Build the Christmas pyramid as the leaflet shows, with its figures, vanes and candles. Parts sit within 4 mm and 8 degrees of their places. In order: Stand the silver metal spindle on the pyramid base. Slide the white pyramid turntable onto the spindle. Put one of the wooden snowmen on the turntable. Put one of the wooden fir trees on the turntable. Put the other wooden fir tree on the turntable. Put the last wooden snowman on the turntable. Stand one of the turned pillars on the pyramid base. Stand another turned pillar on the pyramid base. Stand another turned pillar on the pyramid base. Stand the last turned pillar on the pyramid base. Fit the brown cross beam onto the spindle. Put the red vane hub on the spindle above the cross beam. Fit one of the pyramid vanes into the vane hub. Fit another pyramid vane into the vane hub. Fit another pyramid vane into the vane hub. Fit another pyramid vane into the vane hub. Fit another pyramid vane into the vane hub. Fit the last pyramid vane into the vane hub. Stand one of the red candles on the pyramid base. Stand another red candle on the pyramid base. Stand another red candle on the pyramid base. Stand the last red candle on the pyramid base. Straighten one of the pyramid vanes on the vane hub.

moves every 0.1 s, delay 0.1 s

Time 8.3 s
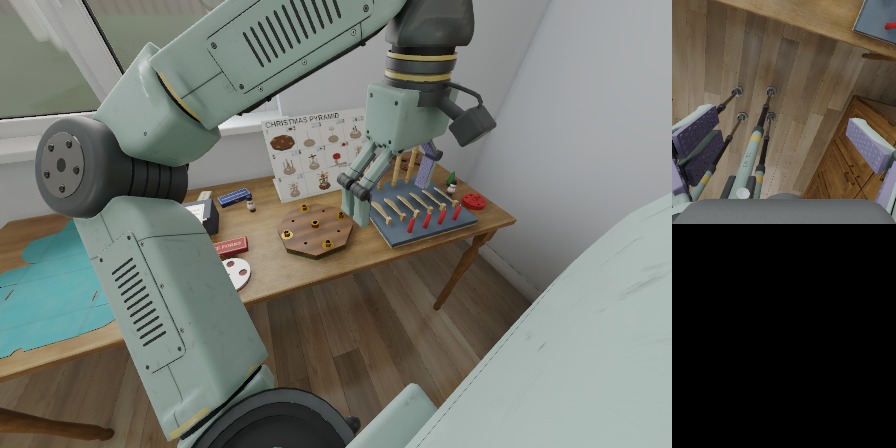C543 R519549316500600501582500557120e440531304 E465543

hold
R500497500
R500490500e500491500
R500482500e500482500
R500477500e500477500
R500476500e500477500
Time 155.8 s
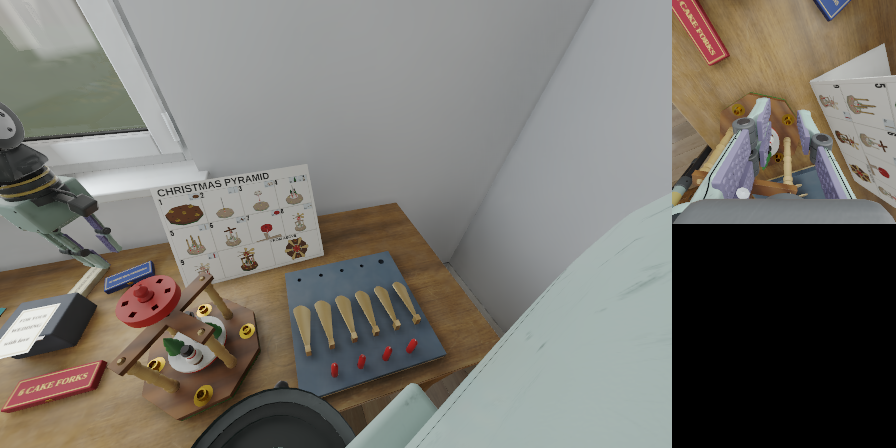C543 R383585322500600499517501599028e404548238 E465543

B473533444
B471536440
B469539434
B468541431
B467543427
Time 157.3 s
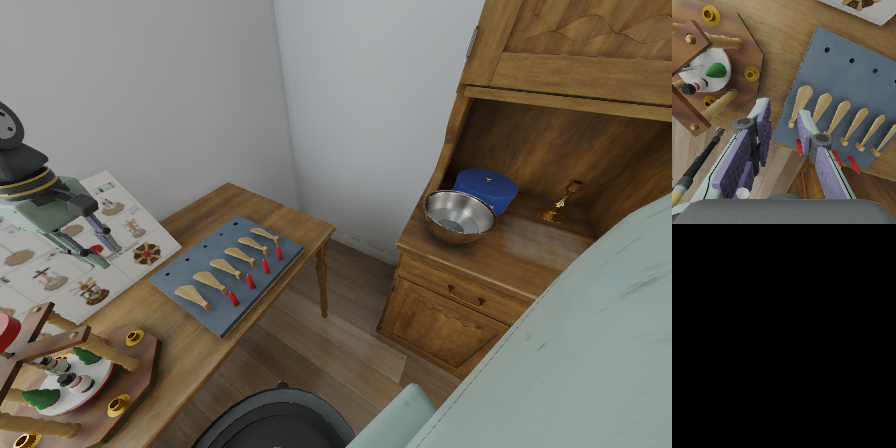C543 R383585322499600499517501599028e404548238 E465543

B473534442
B475530448
B478527454
B481523460
B484519467
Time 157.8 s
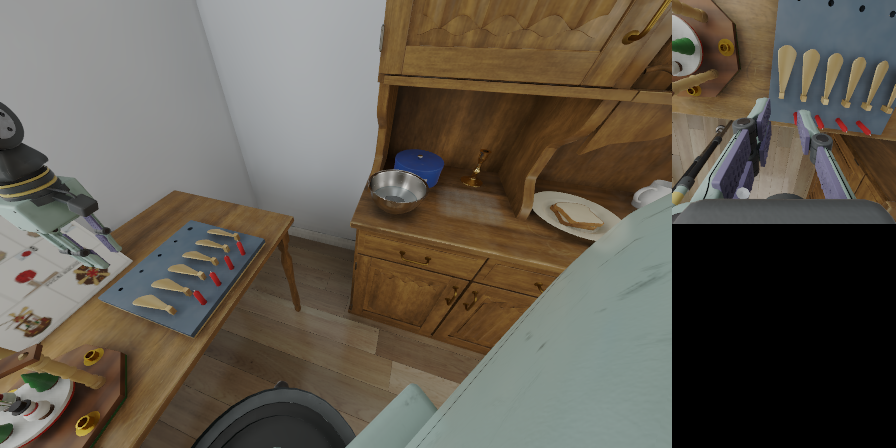C543 R383585322499600499517501599028e404548238 E465543

B488514475
B491510482
B495505490
hold
hold
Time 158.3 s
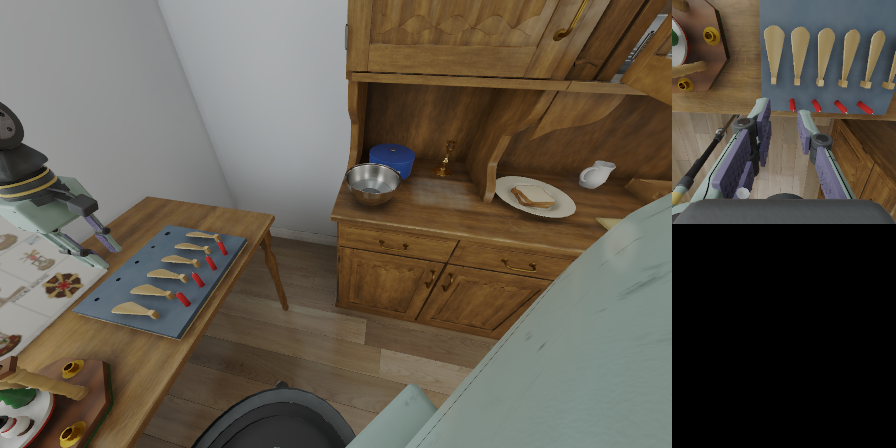C543 R383585322500600499517501599028e404548238 E465543

hold
hold
R499508497
R498519495
R496534492500499500500
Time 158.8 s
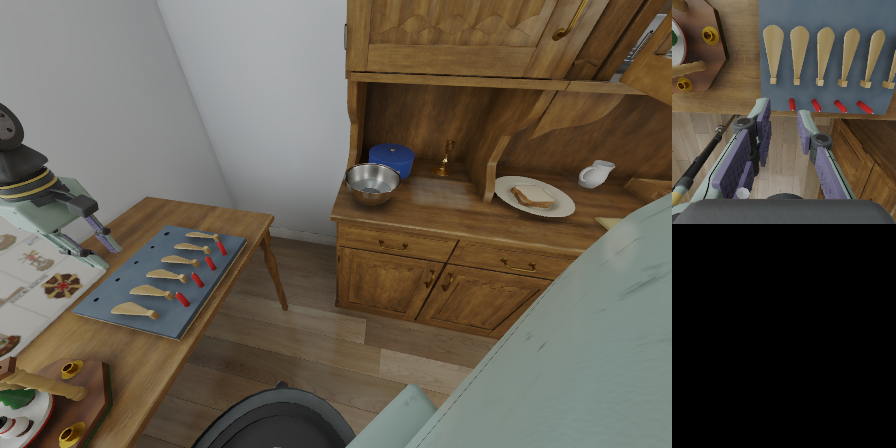C543 R383586321500600499517501599028e404549237 E465543

R496546490500498500500
R496552490500497500500
R497554491501497500500
R498549493501498499500
R498543494500498499500
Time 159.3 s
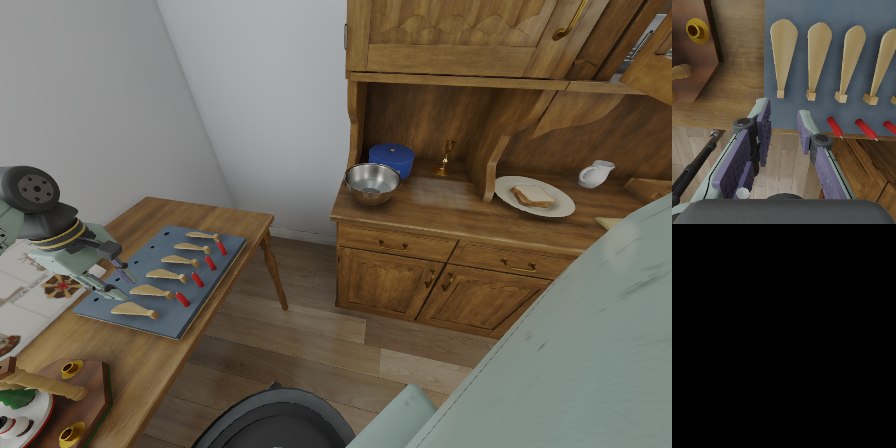C543 R381610317499600500513500599028e402561230 E465543

R499530497500499500500
R500517499
R500507499
hold
hold
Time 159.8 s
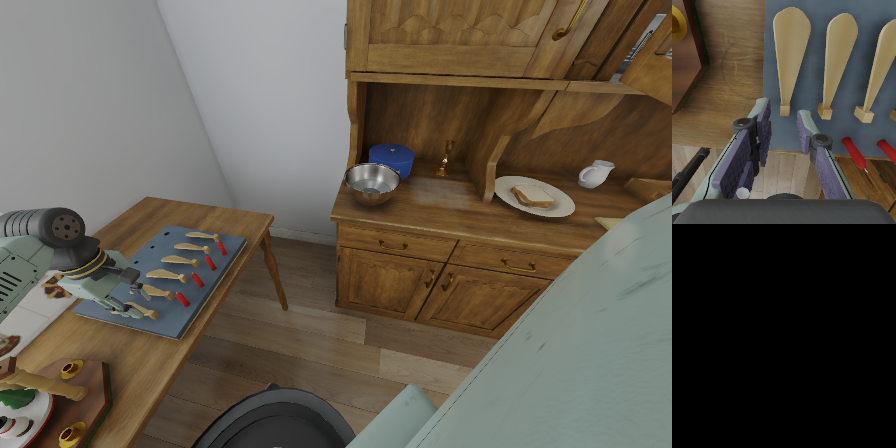C543 R380624315500600500512500599027e401568227 E465543

hold
hold
R500500501
hold
R499500501
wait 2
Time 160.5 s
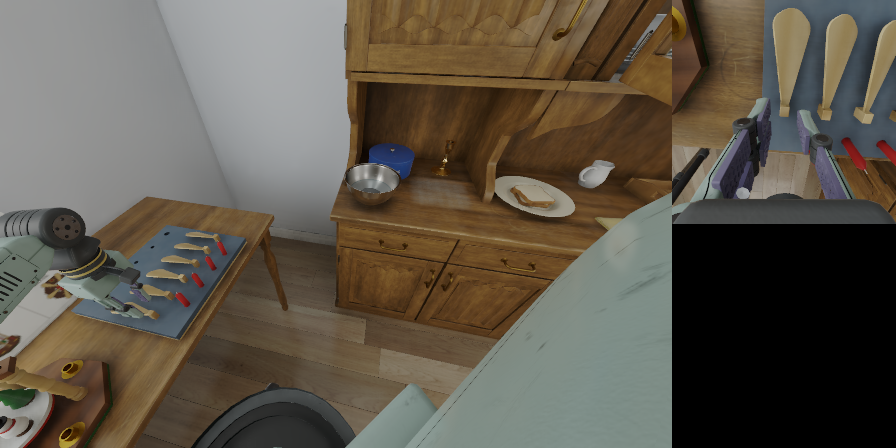C543 R380624315500600500512500599028e401568227 E465543

hold
R501505500
R502510500
R501515500
R501517500
R501515500
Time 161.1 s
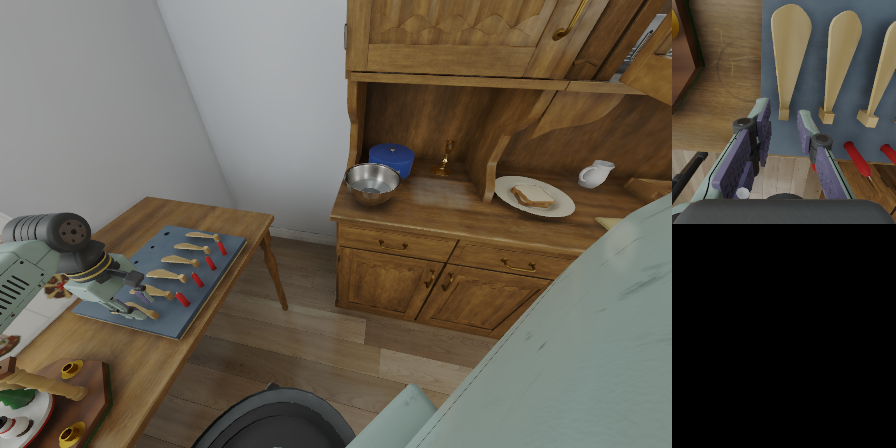C543 R380628315500600500512500599028e401570227 E465543

R500512500
R500508500
R500505500
hold
hold
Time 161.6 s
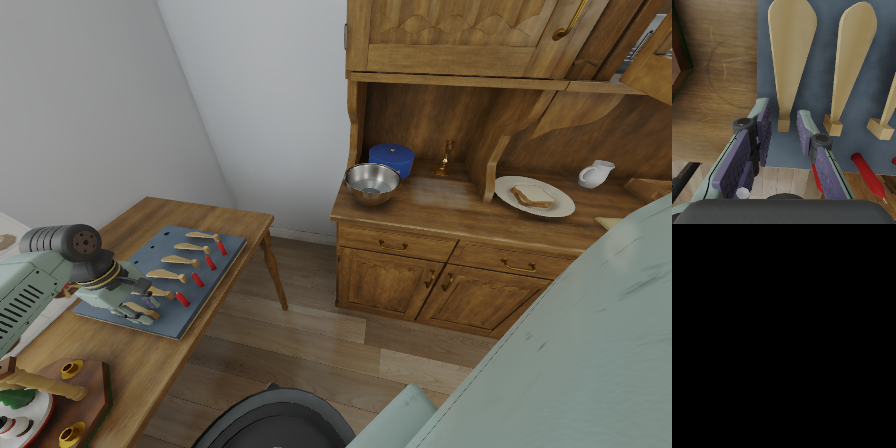C543 R380634315500600500512500599028e400573227 E465543

hold
R500500500500500500482
hold
hold
hold
hold
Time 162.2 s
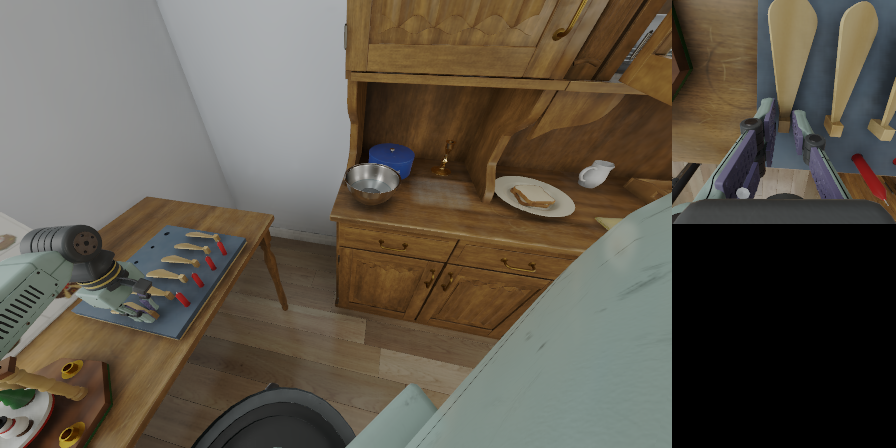C543 R380634315500600500512500599013e400573227 E465543

R500500500500500500496
hold
hold
R500496500
R500490500
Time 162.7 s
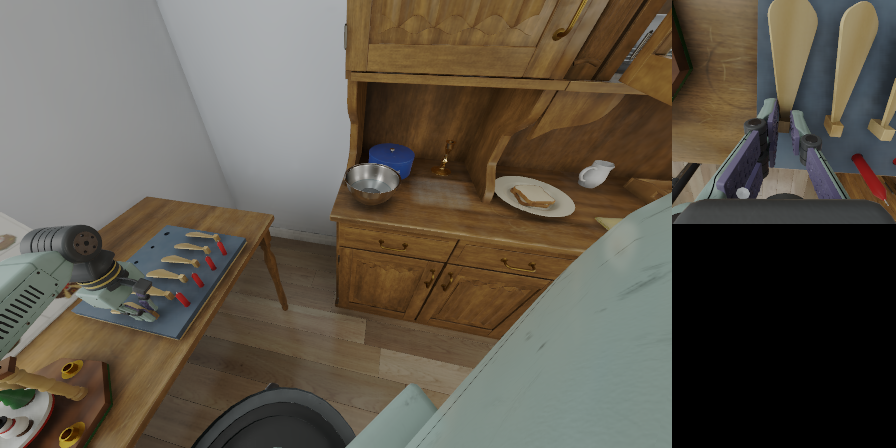C543 R380634315500600500512500599012e400573227 E465543

R500484500
R500480500
R497473498
R492463494
R486455489500497500500
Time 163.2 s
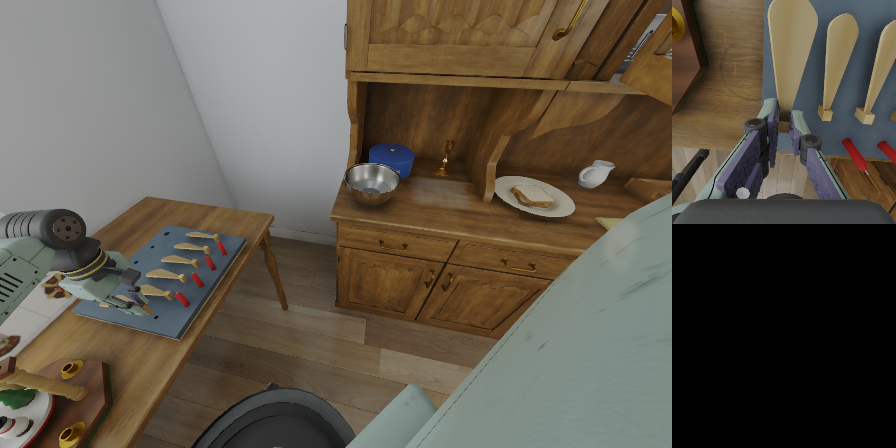C543 R380623315500600500512500599012e401568227 E465543

R481454483500494500500
R478454479500490500500
R477457477500488500500
R476458475500486500500
R477459474500486500500
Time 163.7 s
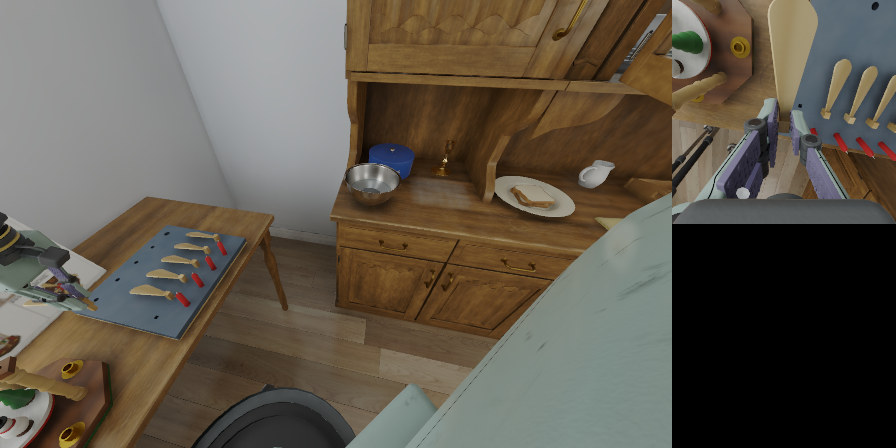C543 R369598304500600501496499600012e404557223 E465543

R478460473500485501500
R479462472500485501500
R479463470500484501500
R479465468500485500500
R479467466500486500500
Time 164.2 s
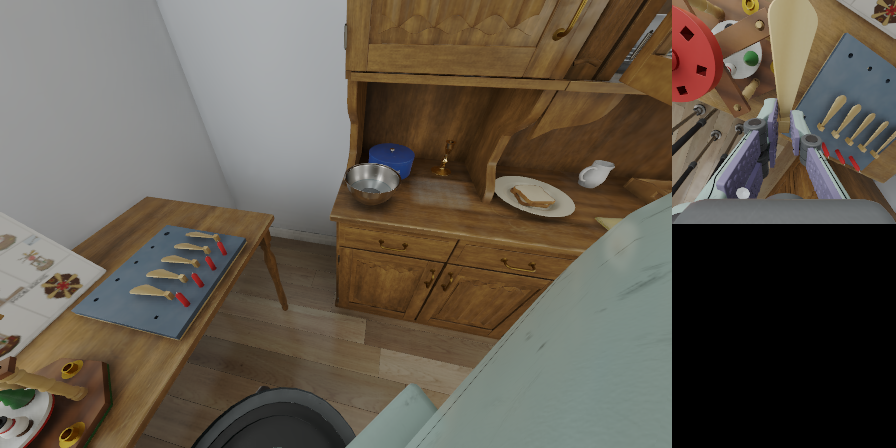C543 R357577289499600501468498595012e408546220 E465543

R479468463500487501500
R480474459500489501500
R480480454500491501500e505495491
R483492457500494500500e503503488
R488506464
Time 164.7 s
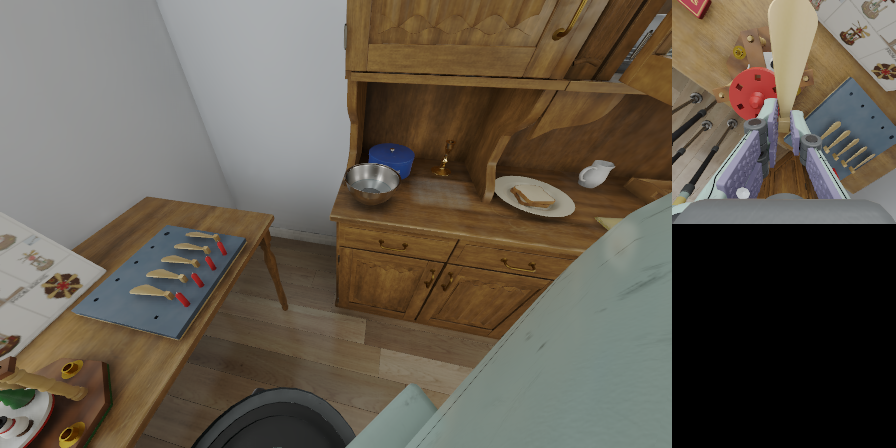C543 R346563267498600502449497586012e412540217 E465543

R493515475
R497516487
R499510496
R500505499
hold
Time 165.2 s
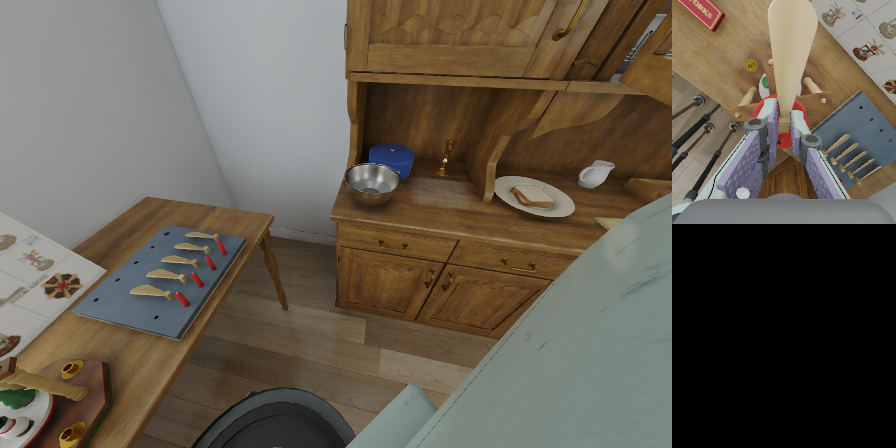C543 R344569258499600502448498585012e413544210 E465543

R500500500
hold
R500501500
R500504499499500501500
R500505498
R500505499499500501500
R499504499
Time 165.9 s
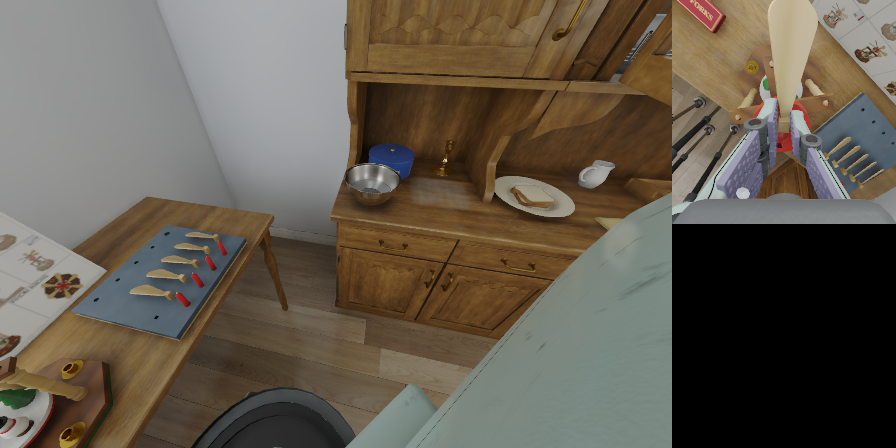C543 R344570257498600501448498585012e413545209 E465543

R500503500
R500503500
R500502500
R500502500
R500503500
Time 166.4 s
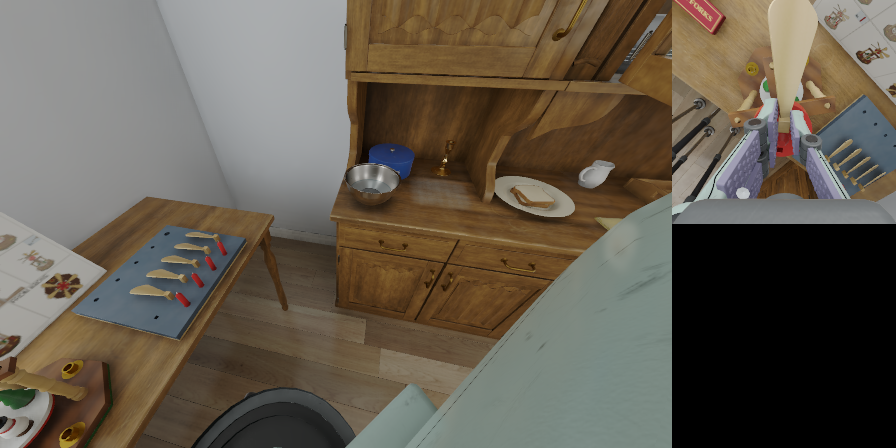C543 R344572257497600500448498585012e413546208 E465543

R500505500
R500505500
R500505500
R500505500
R500505500
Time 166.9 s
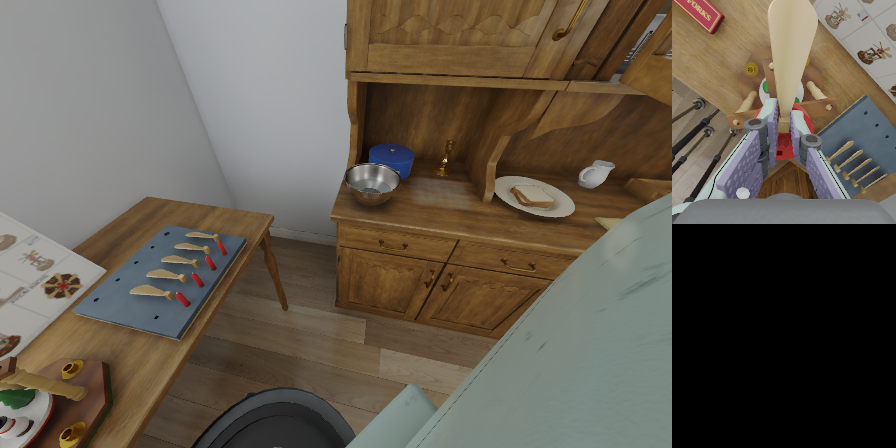C543 R344574257497600500448498585012e413547207 E465543

R500504500
hold
hold
R499501500500500500510
R500501500500500500508
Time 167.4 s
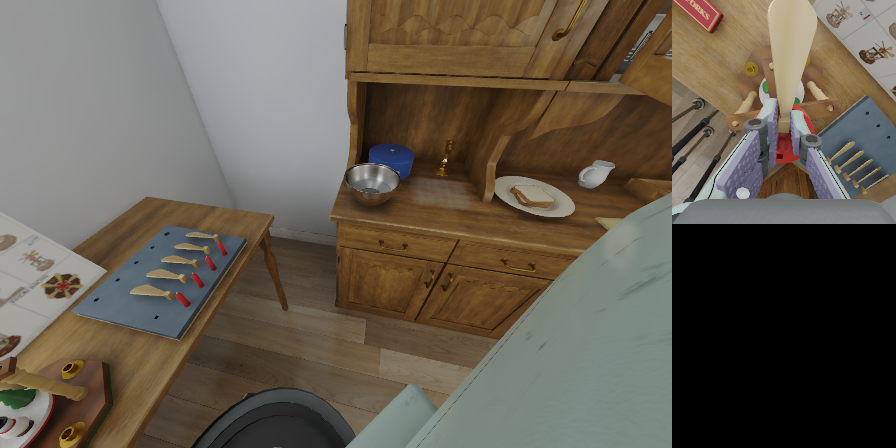C543 R344576257498600501448498585012e413547207 E465543

hold
hold
hold
R500495500
R500488500
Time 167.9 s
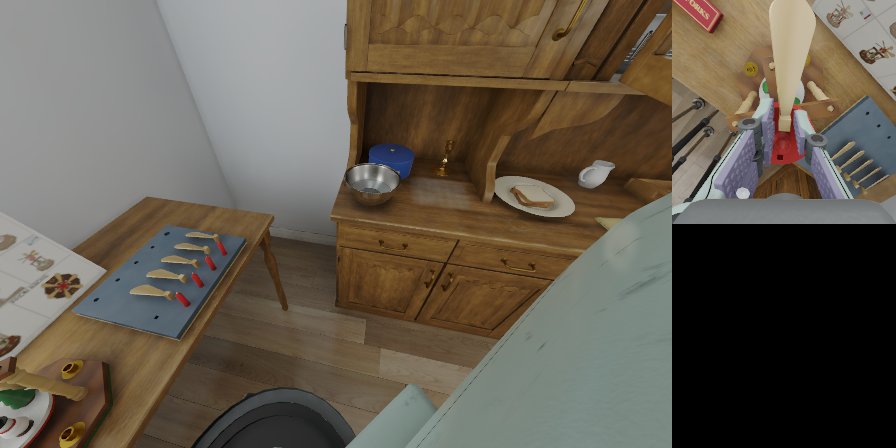C543 R344576257498600501448498586020e413547207 E465543

R501481502
R502478504
R507482514500501500500
R514489527500503500500
R519500538499506500500
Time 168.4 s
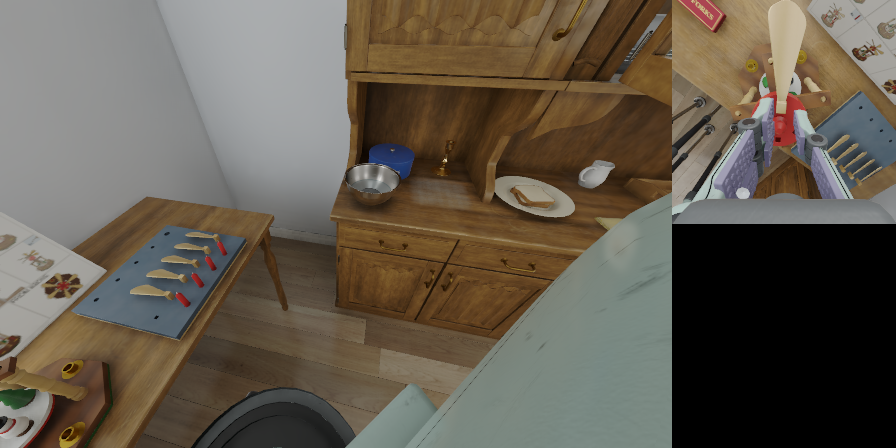C543 R345567260498600501449498586020e413543211 E465543

R521510543499507500500
R522519545500509499500
R523525544500510499508
R522529543500511499500
R522531541500512499500
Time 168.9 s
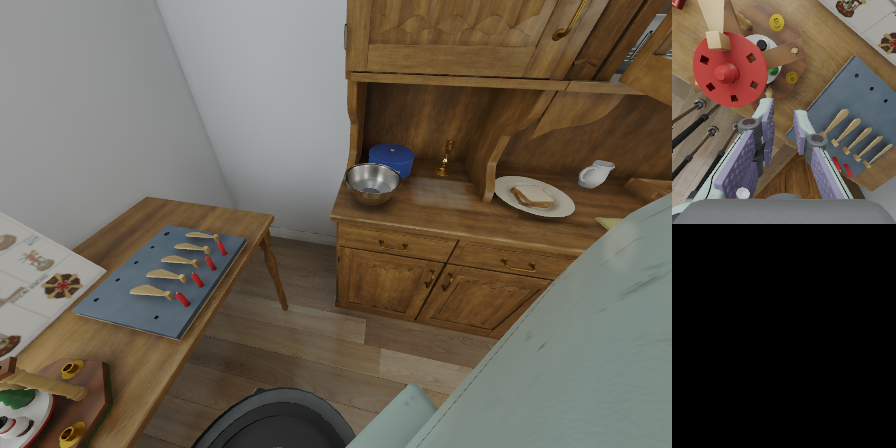C543 R356573282498600500461499592022e410545216 E465543

R520532538501512499500
R520534537501513499500
R520535536500513500500
R521537536500513500500
R520537534500512499500
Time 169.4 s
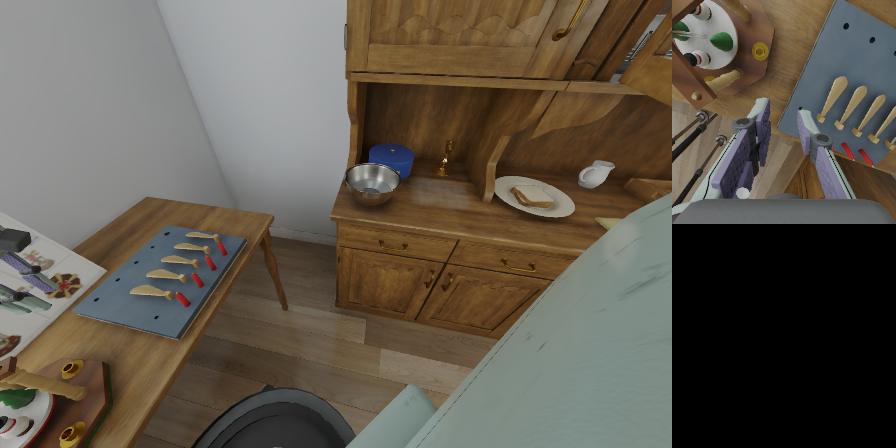C543 R367591303499600500484500599028e405553224 E465543

R520538534500512499500
R519539533501511500500
R520539531501509500500
R518538529500508500500
R515534524500506500500
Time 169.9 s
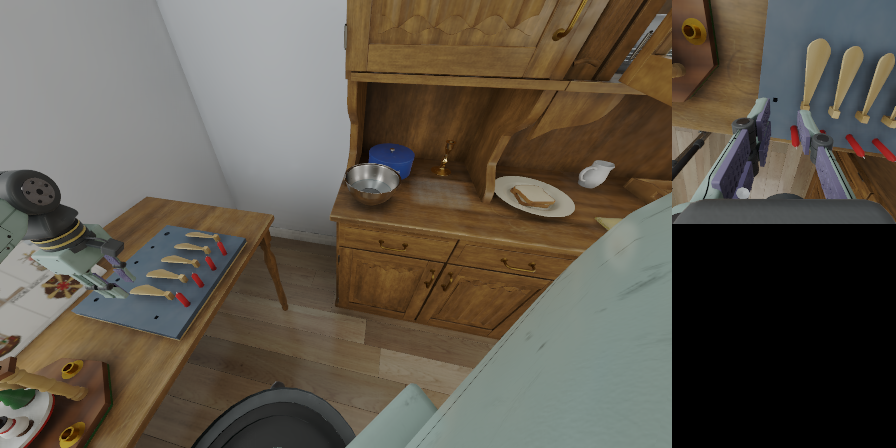C543 R378612321499600500505500600028e400563234 E465543

R510527516500504500500
R505517508
R502509504501501500500
hold
R500500500
